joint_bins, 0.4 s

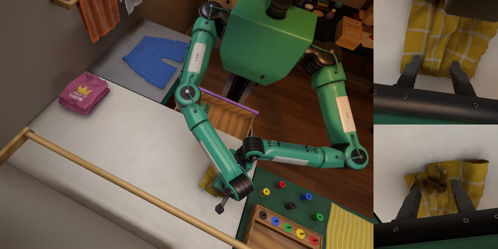R joints 77 -8 -88 48 -101 94 56, 653 96 815, -11 -13 -99, 1 -99 13, 50. L joints 65 36 -81 110 61 -80 72, 555 101 814, 19 -13 -97, 0 -99 13, 50. Torso joints 597. Base. Camera 896 -35 1664, -48 -14 -87, -42 90 9

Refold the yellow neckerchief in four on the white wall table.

126 140 135 142 132 119 129 117 134 119 123 126 125 110 133 117 128 128 128 128
